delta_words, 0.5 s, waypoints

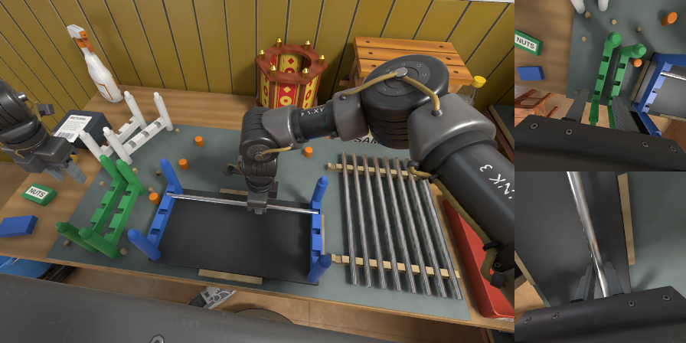R 6 627 329, 0 100 0, 14 0 99, 19. L -444 486 333, -1 100 0, 99 1 -14, 43. Base. Head 9 54. Camera 716, 0 81 58, 100 0 0

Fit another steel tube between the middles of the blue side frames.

R right 17 up 94 near 1 cw 6 L right 0 tipright 1 B500500500
